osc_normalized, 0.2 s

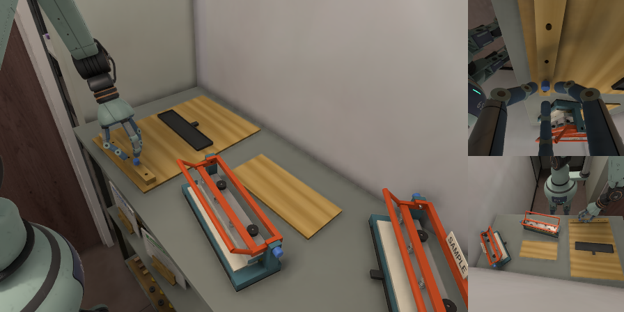R 323 197 68, 5 -45 -89, 91 -35 23, 32, tips 0 -24 147, 21 12 146, -21 12 147. Base. Camera 97 -504 614, 50 59 -63, 77 -63 3

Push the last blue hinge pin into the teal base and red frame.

[0.002, 0.003, -0.005, 0.000, 0.000, 0.000, 0.54, 0.000, 0.000, 0.000, 0.000, 0.000, 0.000, 0.000, 0.000, 0.000, 0.000, 0.000, 0.000]
